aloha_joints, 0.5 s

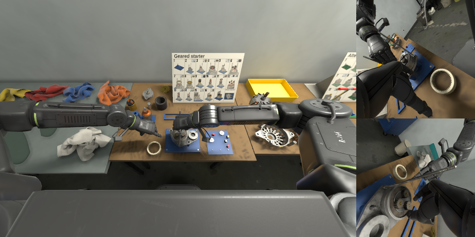R joints 73 41 -100 123 48 -41 -5, 407 -10 115, 36 1 -93, -4 100 0, 15, tips 12 20 105, 12 59 106, 6 36 59, -8 34 52, -18 33 46. L joints 90 57 -123 121 92 -28 -43, 382 133 90, 13 0 -99, 7 100 1, 59, tips 13 10 103, 13 -87 105, 5 -37 62, -8 -34 56, -17 -33 50. Torso joints 746. Base. Head 0 56. Camera 125 1 624, 56 0 -83, 0 -100 0
[1.577, 0.996, -2.146, 2.115, 1.604, -0.484, -0.756, 0.73, 0.013, 0.010, 0.103, 0.013, -0.087, 0.105, 0.005, -0.037, 0.062, -0.008, -0.034, 0.056, -0.017, -0.033, 0.050, 1.270, 0.718, -1.743, 2.152, 0.846, -0.719, -0.079, 0.18, 0.012, 0.020, 0.105, 0.012, 0.059, 0.106, 0.006, 0.036, 0.059, -0.008, 0.034, 0.052, -0.018, 0.033, 0.046, 0.746, 0.000, 0.000, 0.000, 0.000, 0.978]

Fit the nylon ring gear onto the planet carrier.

[1.335, 1.032, -2.108, 2.184, 1.005, -0.404, -0.310, 0.73, 0.013, 0.010, 0.104, 0.013, -0.088, 0.105, 0.005, -0.037, 0.062, -0.008, -0.034, 0.055, -0.017, -0.033, 0.050, 1.372, 1.077, -1.676, 2.380, 1.082, -0.773, -0.010, 0.19, 0.012, 0.020, 0.105, 0.012, 0.059, 0.106, 0.006, 0.036, 0.062, -0.008, 0.034, 0.054, -0.017, 0.033, 0.050, 0.747, 0.000, 0.000, 0.000, 0.001, 0.976]
